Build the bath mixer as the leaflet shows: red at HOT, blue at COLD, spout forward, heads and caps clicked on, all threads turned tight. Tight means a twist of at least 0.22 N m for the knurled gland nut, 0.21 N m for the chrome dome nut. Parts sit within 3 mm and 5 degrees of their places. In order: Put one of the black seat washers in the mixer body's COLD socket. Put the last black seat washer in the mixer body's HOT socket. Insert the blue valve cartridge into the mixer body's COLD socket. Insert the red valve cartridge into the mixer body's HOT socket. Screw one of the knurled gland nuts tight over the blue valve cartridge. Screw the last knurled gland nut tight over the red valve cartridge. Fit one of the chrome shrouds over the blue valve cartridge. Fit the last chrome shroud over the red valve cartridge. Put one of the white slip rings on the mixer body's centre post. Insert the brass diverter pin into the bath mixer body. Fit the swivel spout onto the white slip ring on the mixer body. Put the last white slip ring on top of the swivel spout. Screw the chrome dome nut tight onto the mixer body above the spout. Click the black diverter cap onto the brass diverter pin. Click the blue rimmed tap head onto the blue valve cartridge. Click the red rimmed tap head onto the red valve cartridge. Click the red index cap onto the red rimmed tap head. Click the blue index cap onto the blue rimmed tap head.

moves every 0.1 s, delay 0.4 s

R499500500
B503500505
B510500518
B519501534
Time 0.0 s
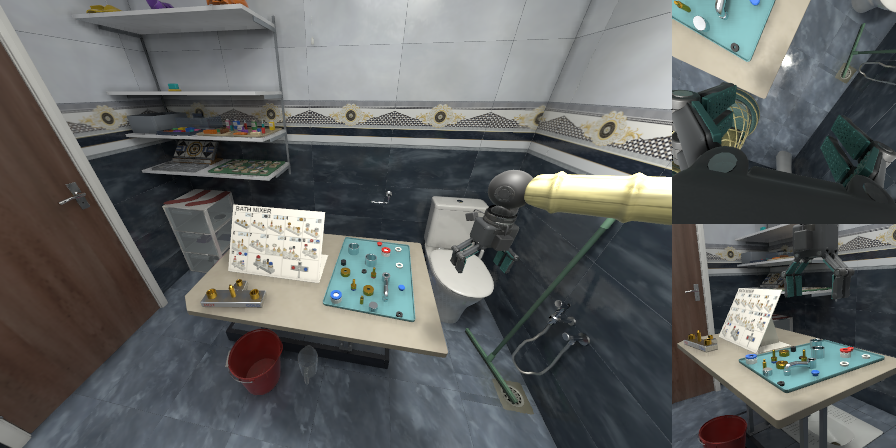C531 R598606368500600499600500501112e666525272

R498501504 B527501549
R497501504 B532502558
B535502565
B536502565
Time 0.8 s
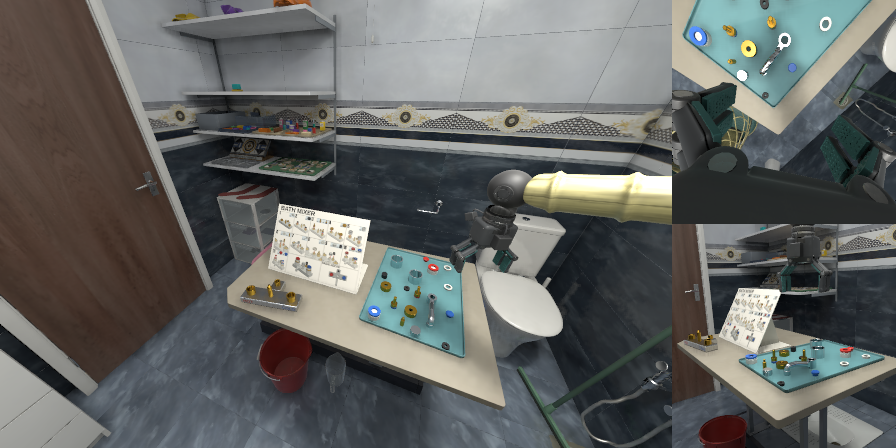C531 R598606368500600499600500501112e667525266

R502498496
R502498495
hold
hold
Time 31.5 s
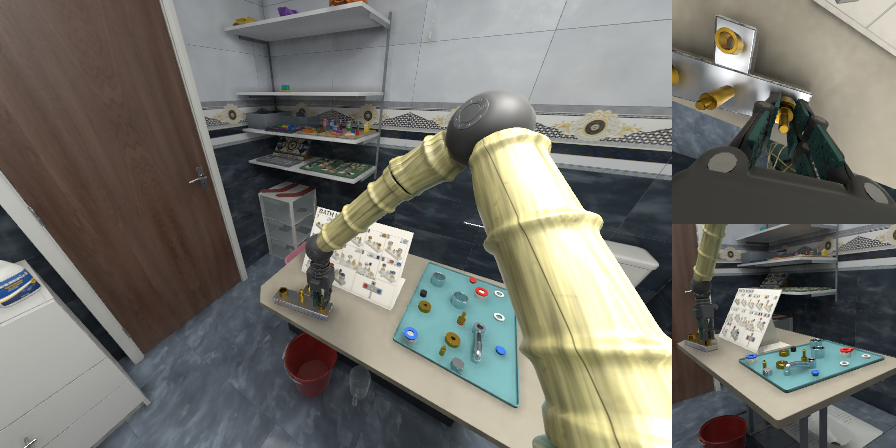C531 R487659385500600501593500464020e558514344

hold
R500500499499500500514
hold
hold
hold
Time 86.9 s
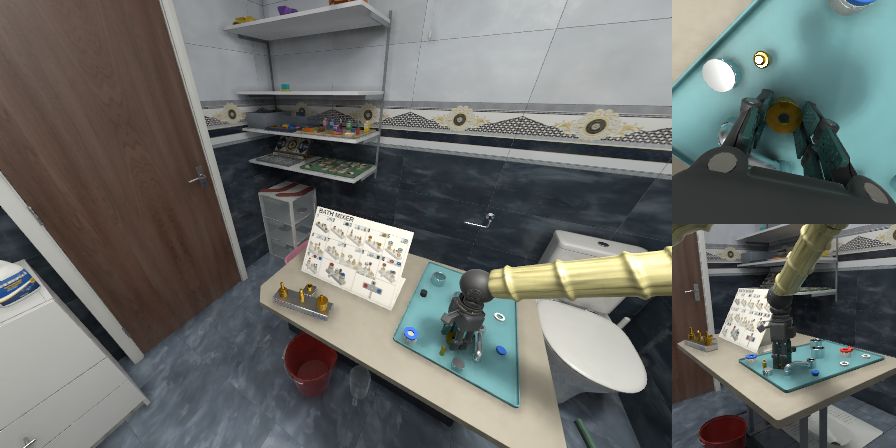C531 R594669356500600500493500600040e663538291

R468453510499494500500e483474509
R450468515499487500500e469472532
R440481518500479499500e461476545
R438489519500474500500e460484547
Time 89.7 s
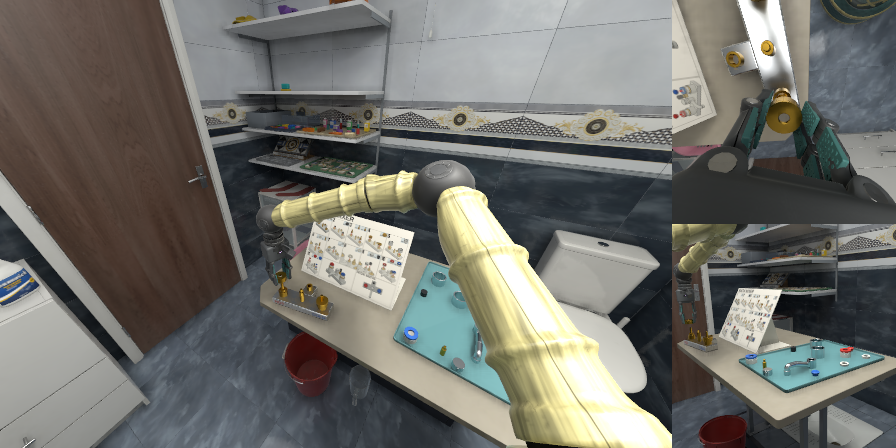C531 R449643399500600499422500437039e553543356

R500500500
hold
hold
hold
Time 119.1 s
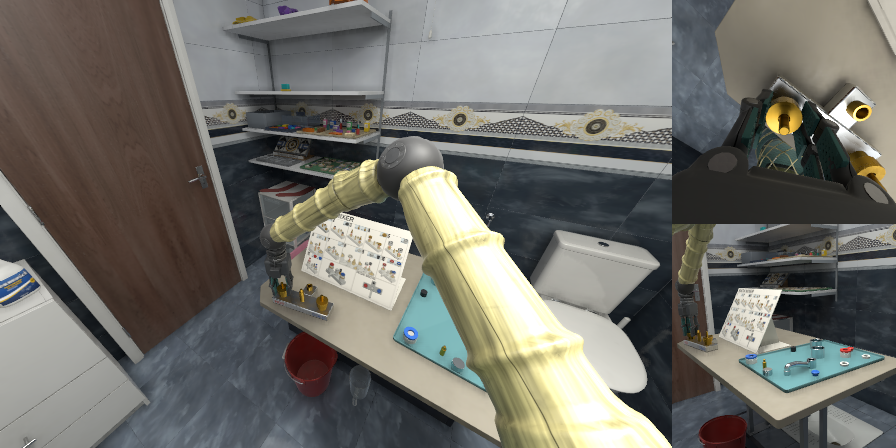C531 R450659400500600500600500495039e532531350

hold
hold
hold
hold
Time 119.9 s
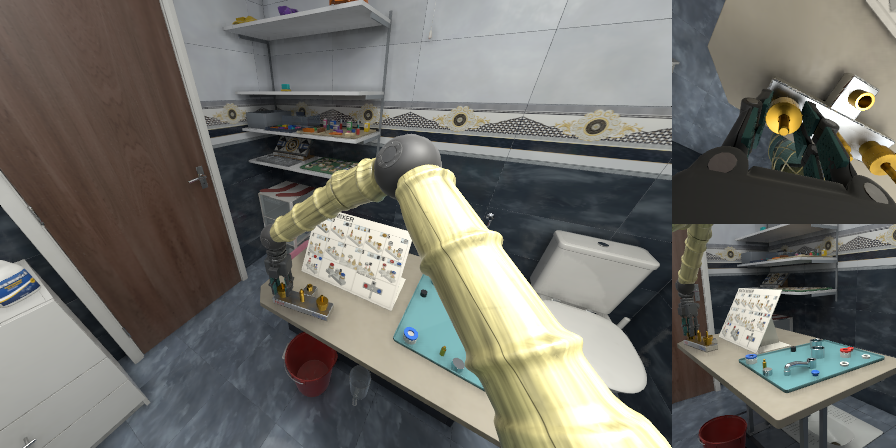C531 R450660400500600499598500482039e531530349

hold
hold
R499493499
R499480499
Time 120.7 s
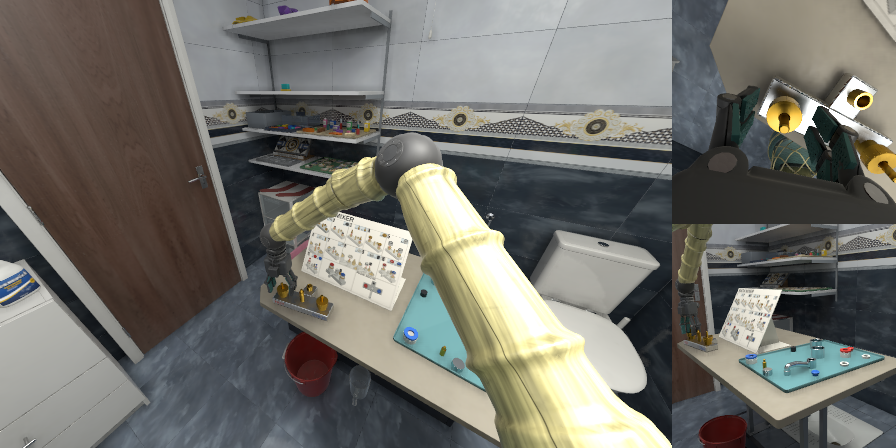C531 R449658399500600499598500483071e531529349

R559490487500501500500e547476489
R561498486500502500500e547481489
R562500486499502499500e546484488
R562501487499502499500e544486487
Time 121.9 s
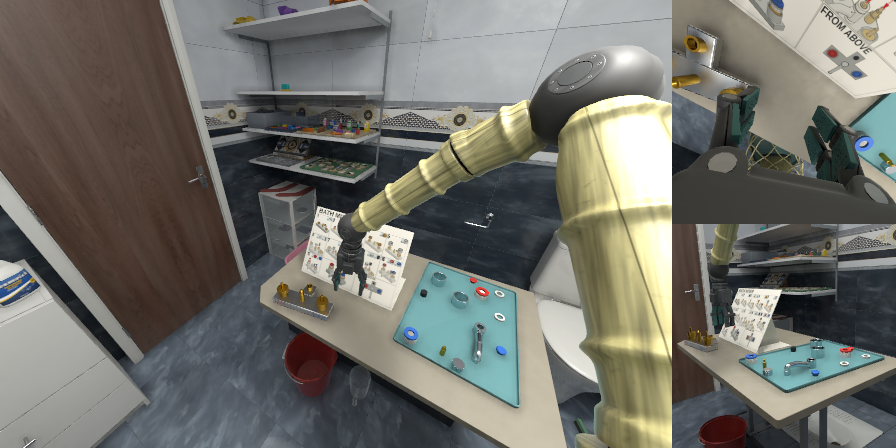C531 R515643385499600500597501476071e581503332

R561501490500503499500e542499475
R562502495500503499500e541503475
R561502502e540507478
R561501511500502499500e537511482
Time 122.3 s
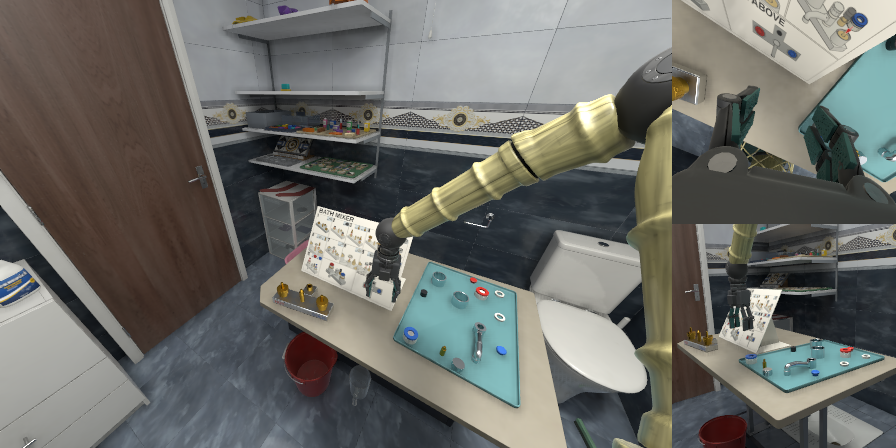C531 R541644379499600500596501472071e601500323

R557502522500503499500e531516488
R551502533500503499500e524520496
R546502542e516522505
R539502549500501499500e509523513
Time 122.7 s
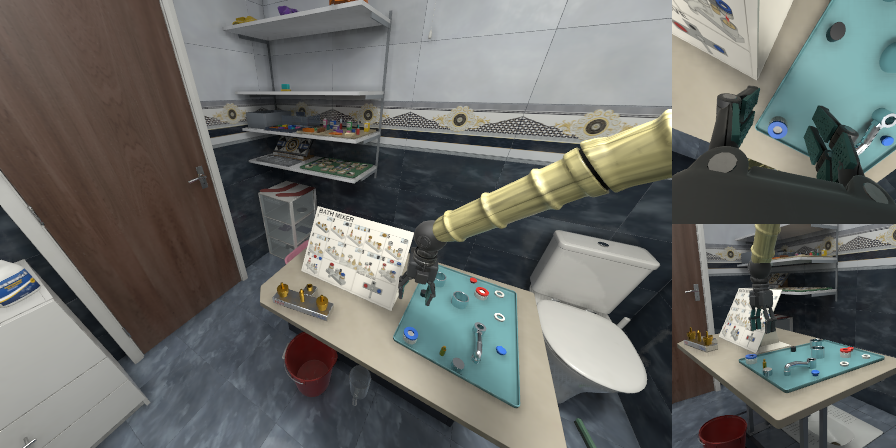C531 R567644378499600500595501469071e620502312

R534503553e503525519
R532506554501501499500e499527522
R529510550
R523516541
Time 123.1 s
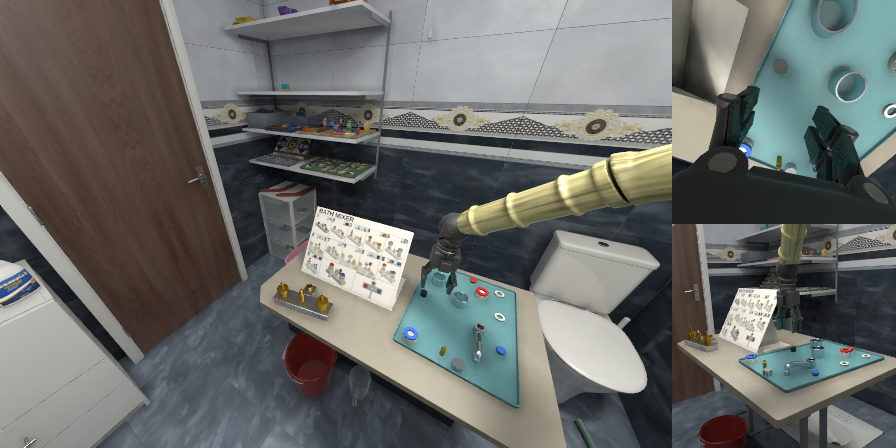C531 R591646396499600500594500466071e633513311

R515518529
R507516516
R501511506
R499507502
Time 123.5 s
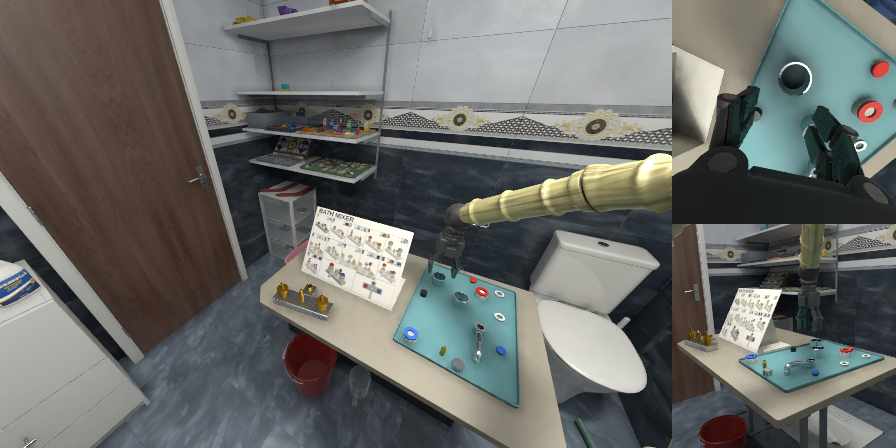C531 R603649414500600499594500465071e632522318

hold
hold
R499500500
hold
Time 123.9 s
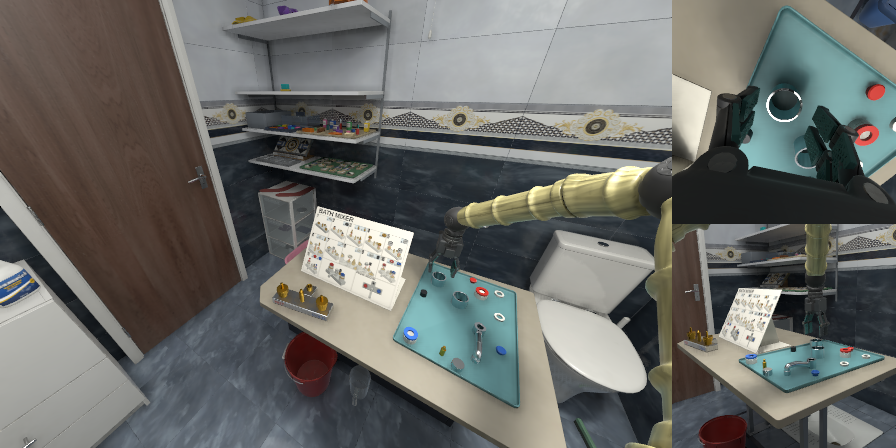C531 R606656420500600500594500465071e630529324

hold
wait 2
R498499499
hold
R499499500
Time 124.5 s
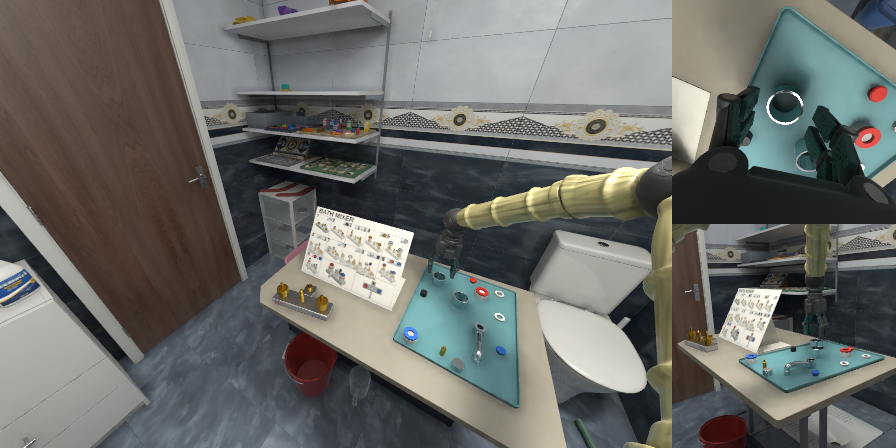C531 R606657421500600500594500465071e630530325

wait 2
R501508499e504508501
R502517499e503512504
R502521499
R500519500
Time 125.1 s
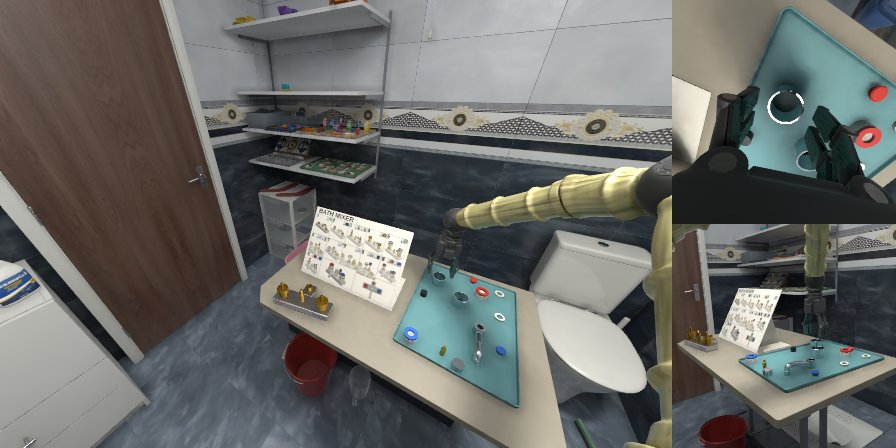C531 R606656421500600500594500465071e630530325

R499513500500500500500
R499508499
R500504499
hold
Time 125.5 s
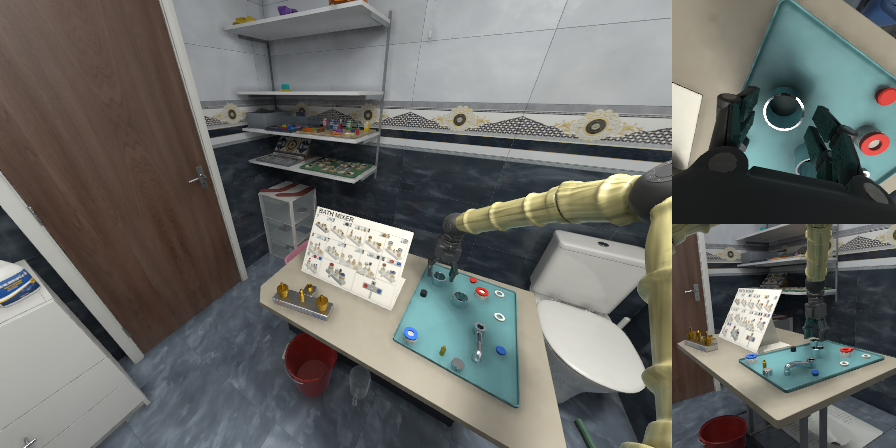C531 R606662420500600500594500465071e630533326

hold
hold
R499499500500500500473
hold
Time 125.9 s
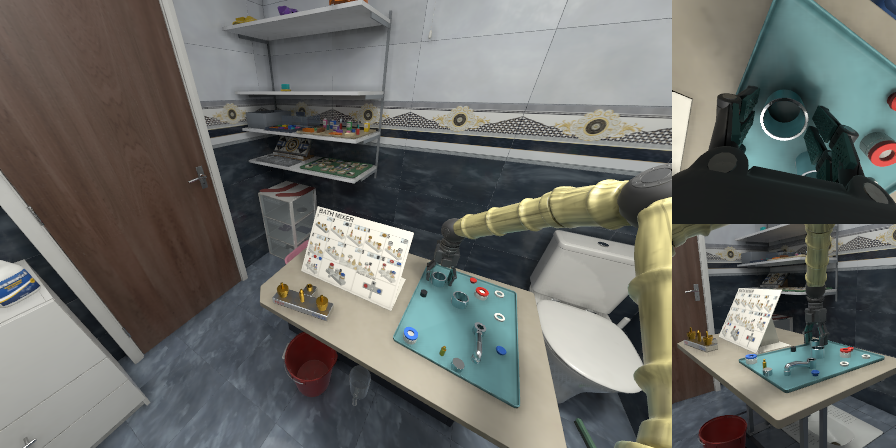C531 R607667420500600500594500465071e630536328

hold
R500499500
hold
hold
R499492500
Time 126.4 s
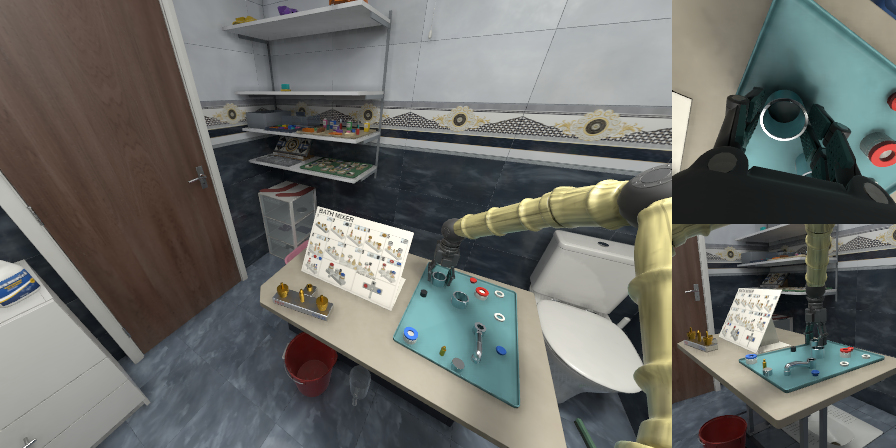C531 R606667420500600500594500465052e630536328

R499478500
R499462498e504481487
R497448495e506475481
R490448484e505469477
R480459469e504466474
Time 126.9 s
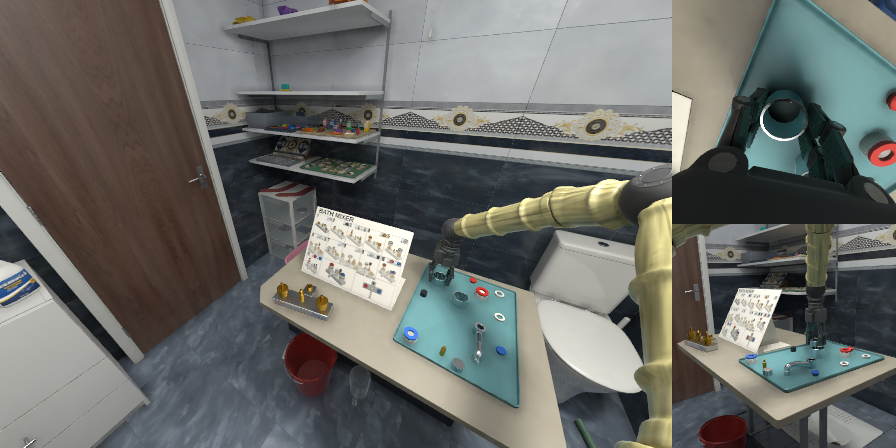C531 R607666420500600500594500465052e630535327

R472474456e504468473
R468485450e502471475
R465494449e498475480
R461498451e493476485
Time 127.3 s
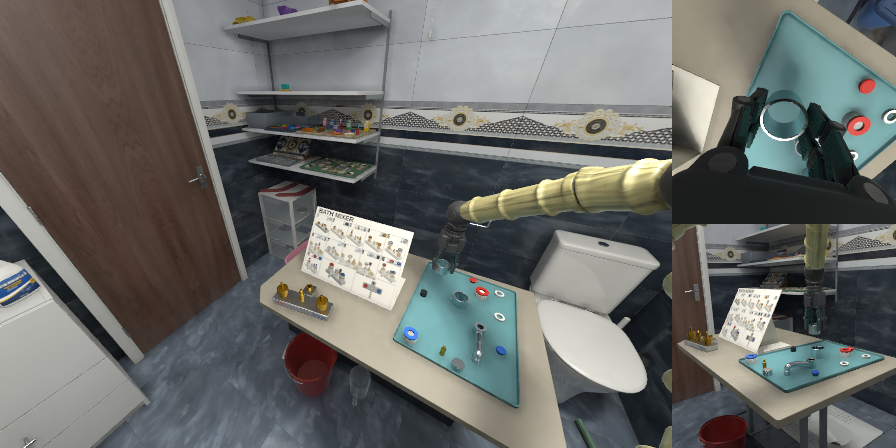C531 R605647417500600500594500465052e632524319

R455499457e486478493
R449498464e479480501
R444499473e471482509
R441499482e465486516
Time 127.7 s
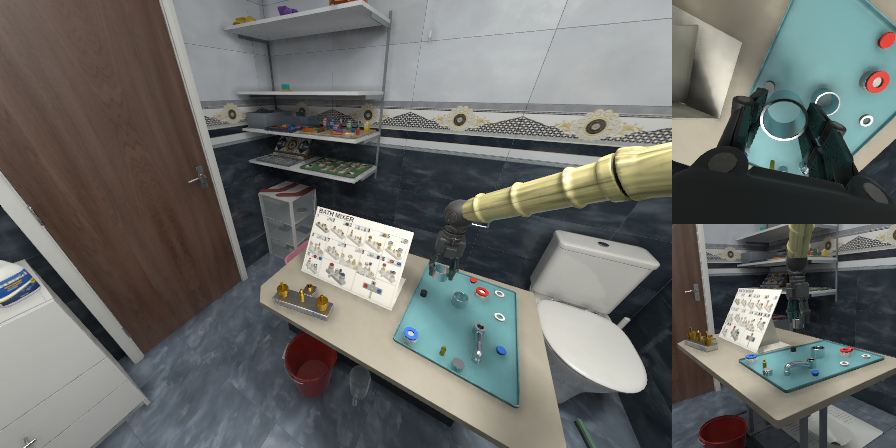C531 R592639397500600501594500465052e633510309

R438499491e461489521
R437499498499500501500e459493523
R436499502e457496524
R437499504e456498523
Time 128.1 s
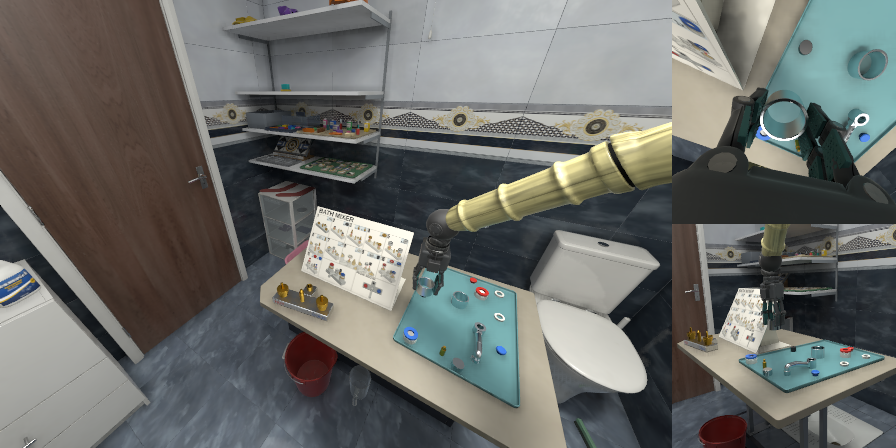C531 R568638381501600501594500465052e619499310

R438499504e456499522
R437499505e456501520
R436499505e455503520
R437500505e455504518
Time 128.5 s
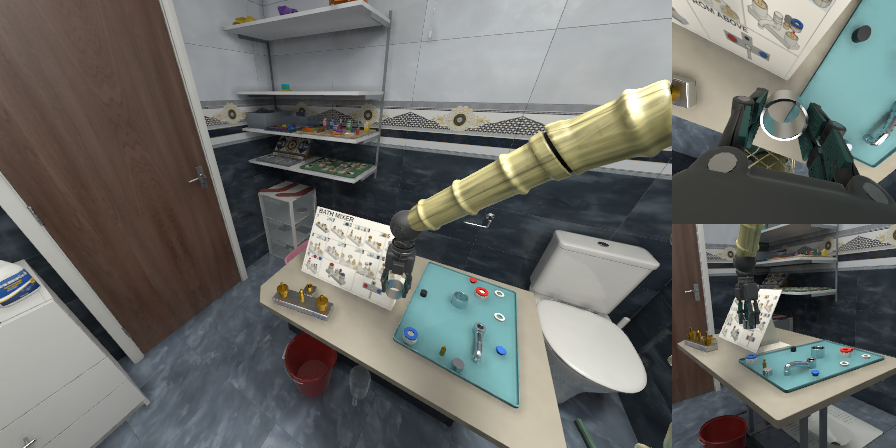C531 R544637380501600500594499465052e605497317

R438503505e453506517
R439507505e453510517
R447515504e458514517
R464524503
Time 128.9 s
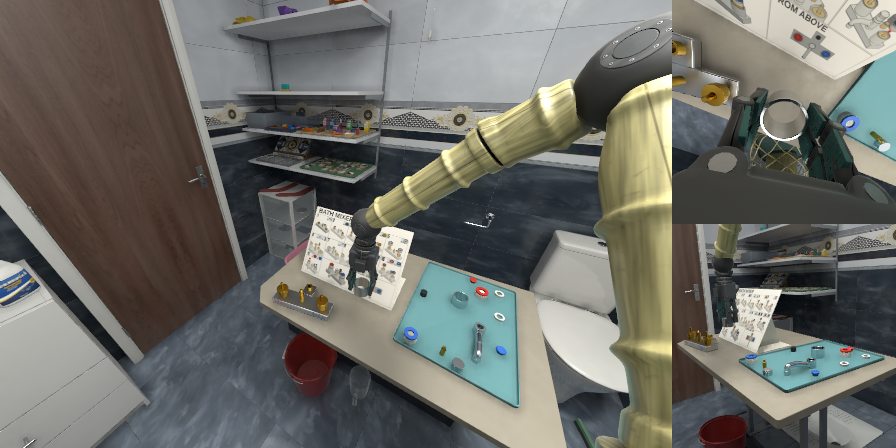C531 R518637382501600500594499465052e585497326

R481526502
R493520502
R499513500
R501506500
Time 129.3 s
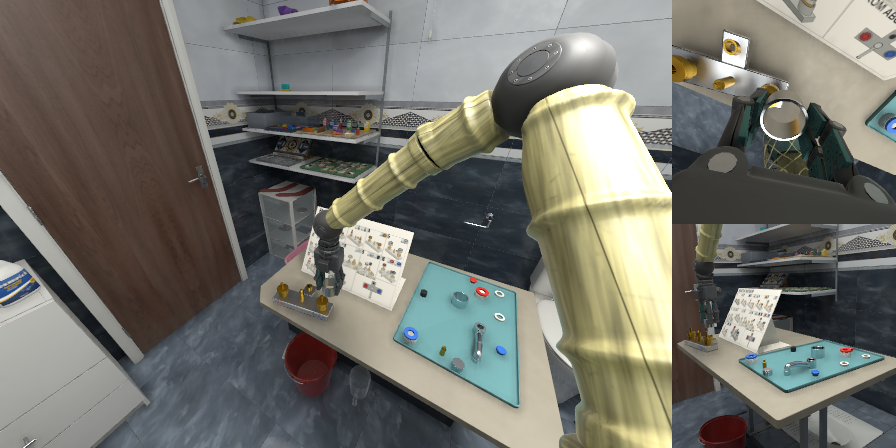C531 R493640384501600500594499465052e565501334

R500503500
R500501500
hold
hold
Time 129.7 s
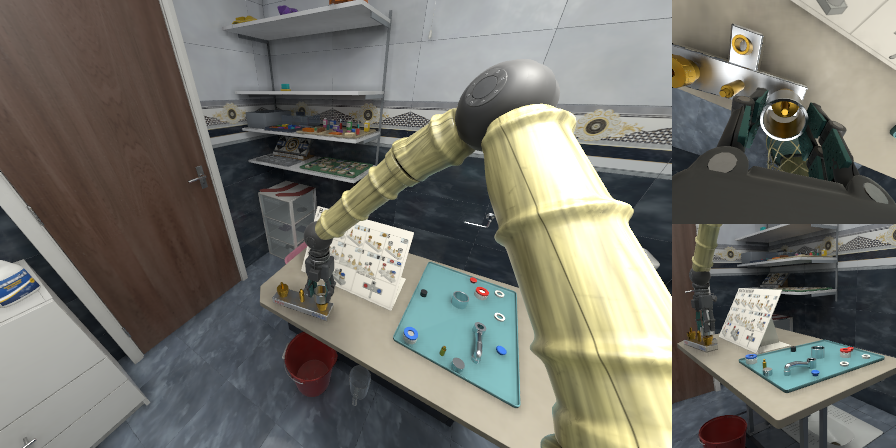C531 R487649384500600500594500465052e557506338

hold
hold
hold
R501500500
hold
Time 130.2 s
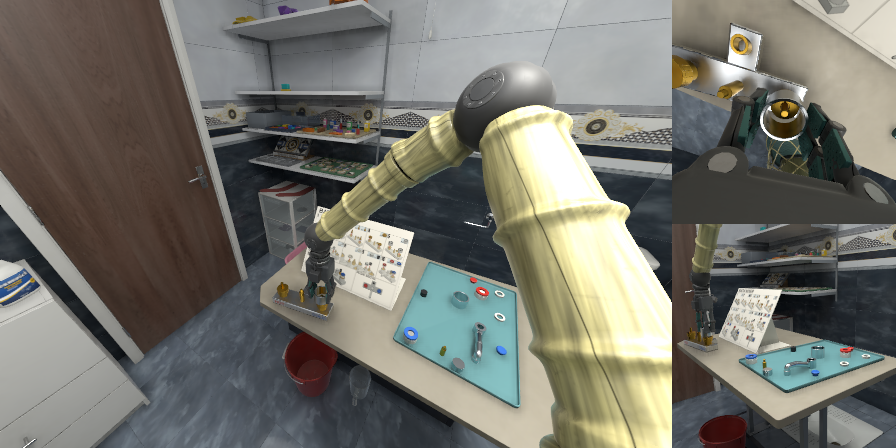C531 R487650384500600500594500465052e557506338

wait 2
R500502499
R500505500
R500511500
R500516500e497510507
R499518500e496511508
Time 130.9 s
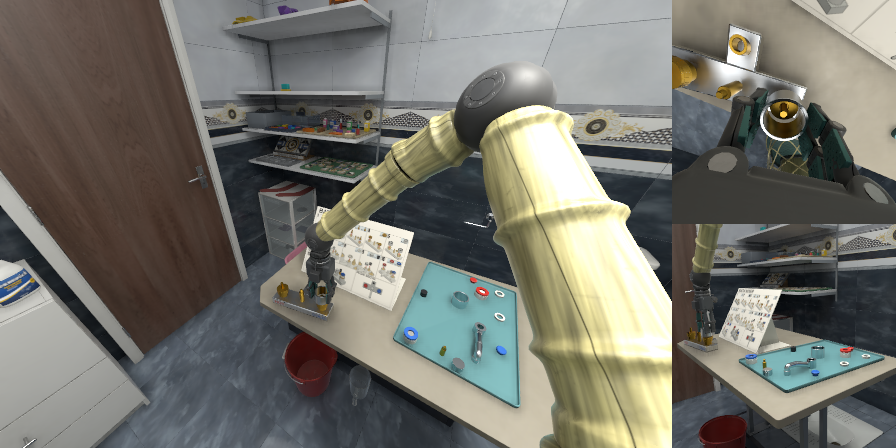C531 R488650384500600500594500465052e557506338

R499517500e495510507
R500513500
R500508500
R500503500
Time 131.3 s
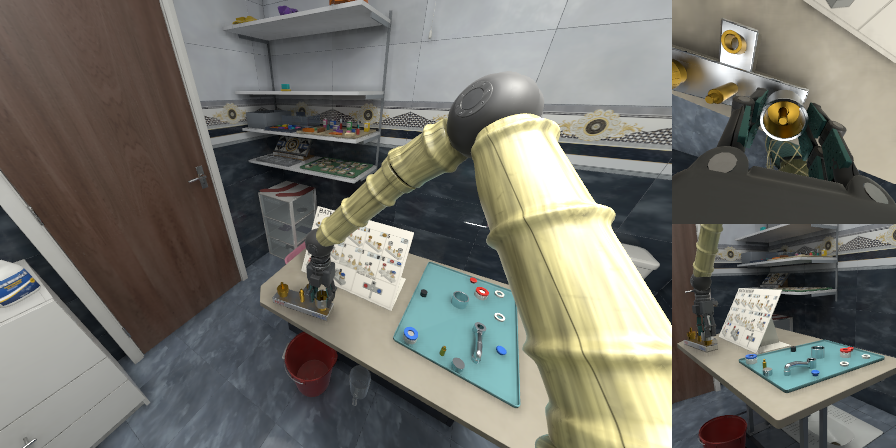C531 R488657384500600500594500465052e556510341

hold
hold
R500500500
hold
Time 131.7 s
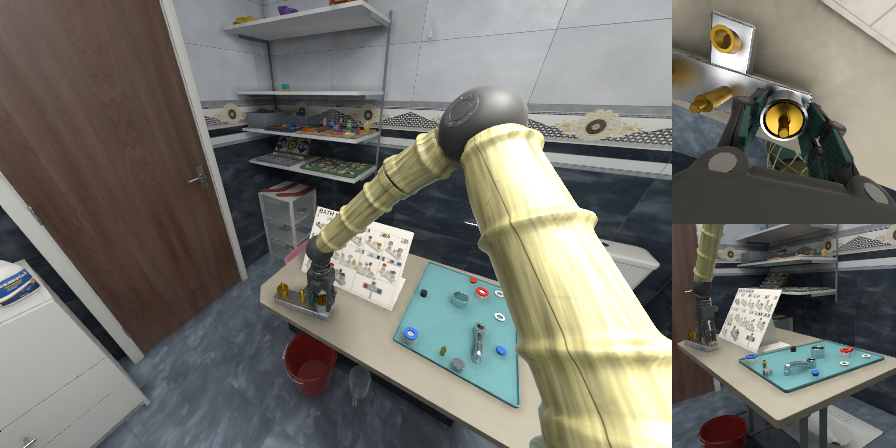C531 R488660385500600500594500465052e554512342

hold
hold
R500500500500500500518
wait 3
R499494500
R500481500
R506468499
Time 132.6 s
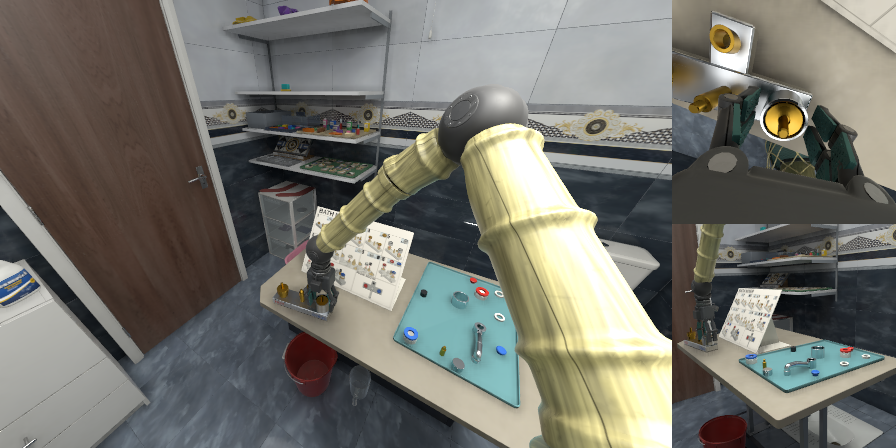C531 R488660385500600500594500465070e554512342

R522461496e531477483
R539464495e544477480
R554477495e549482480
R561490494e550489482
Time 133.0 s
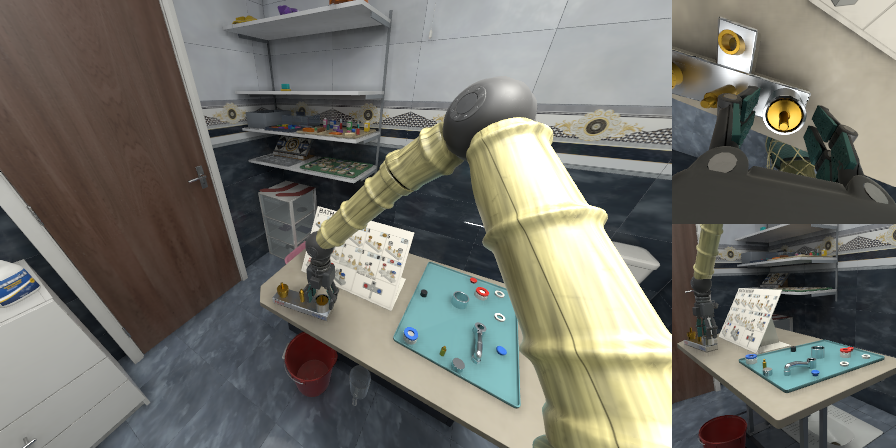C531 R488655385500600500594500465070e555510341

R564498493e550493483
R564501493e548496482
R565502493e547498481
R565502493e546500480
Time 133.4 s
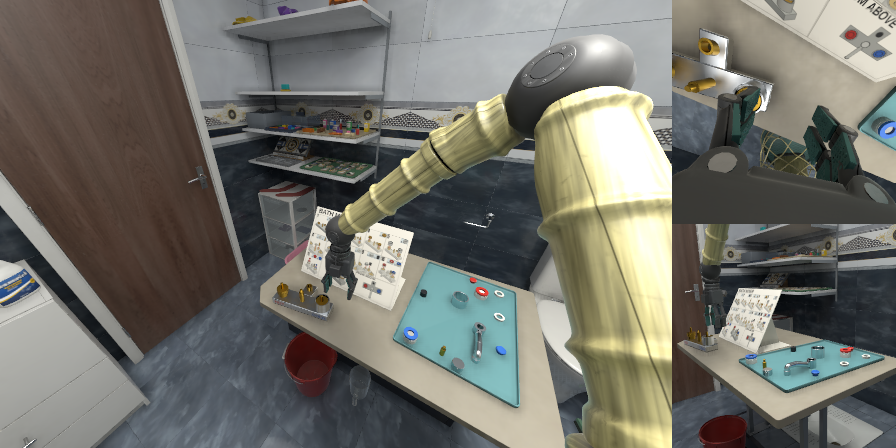C531 R506643383500600500594500465070e571500333

R565503494e547502479
R564503496500500499500e546504478
R565502500e544507478
R565502503e543509477
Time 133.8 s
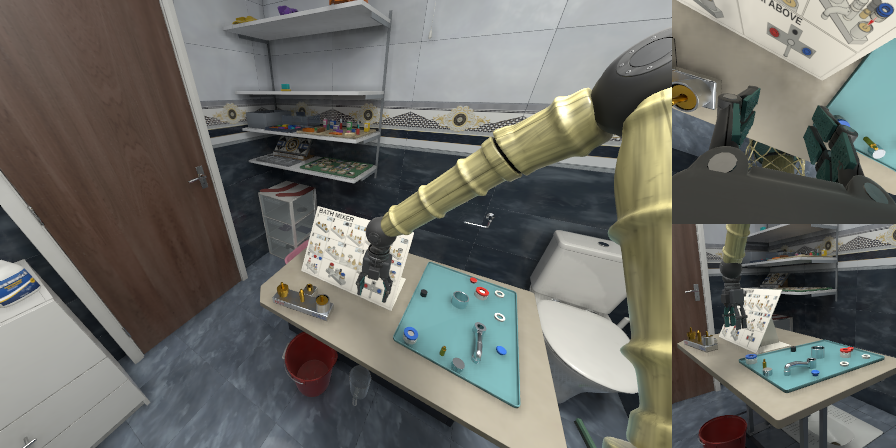C531 R534643380499600500594501465070e593498325

R565502507e541512478
R563503511e538515481
R562502516e535517483
R562503519e531519486
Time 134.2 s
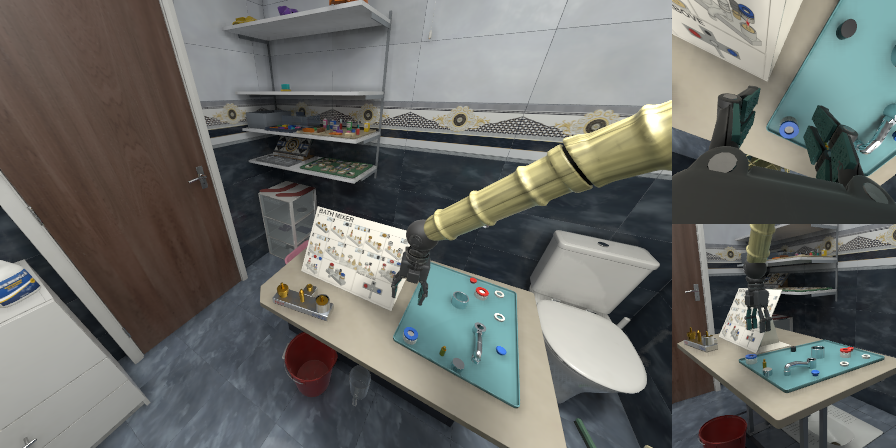C531 R566644379499600500594501465070e620502312

R562505522e527520490
R558509522e522522495
R549516519e516522501
R535520514e510520505
